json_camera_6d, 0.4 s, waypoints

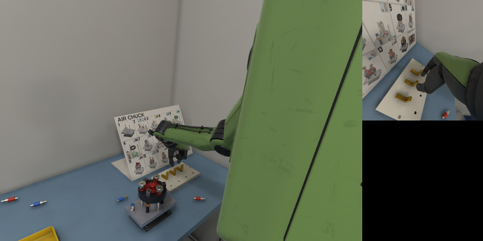R -25 197 950, -9 93 35, 66 -20 72, 14, tips 15 27 124, 15 67 125, 6 44 74, -10 40 66. Base. Camera 601, 9 -93 -35
{"arm": {"position": [-0.025, 0.197, 0.950], "rotation": [-0.743, -0.300, 0.598, 0.662, -0.204, 0.721], "gripper": 0.014, "thumb": [0.015, 0.027, 0.124], "index": [0.015, 0.067, 0.125], "middle": [0.006, 0.044, 0.074], "ring": [-0.010, 0.040, 0.066]}, "base": [0.000, 0.000, 0.000]}

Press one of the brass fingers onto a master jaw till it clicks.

{"arm": {"position": [-0.028, 0.229, 0.962], "rotation": [-0.743, -0.298, 0.599, 0.663, -0.205, 0.720], "gripper": 0.014, "thumb": [0.015, 0.027, 0.124], "index": [0.015, 0.067, 0.125], "middle": [0.006, 0.044, 0.074], "ring": [-0.010, 0.040, 0.066]}, "base": [0.000, 0.000, 0.000]}
